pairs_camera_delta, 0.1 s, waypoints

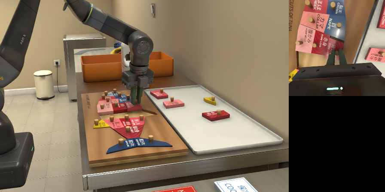R -33 17 1191, -9 88 46, 85 -18 50, 12. Base. Camera 417, -2 -95 -30

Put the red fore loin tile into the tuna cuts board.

position x=-1 y=+2 z=+6 rotation rx=+0.1 ry=+0.6 rz=+0.2 grip=-12 | base forward=+0 left=+0 turn_left=+0.0
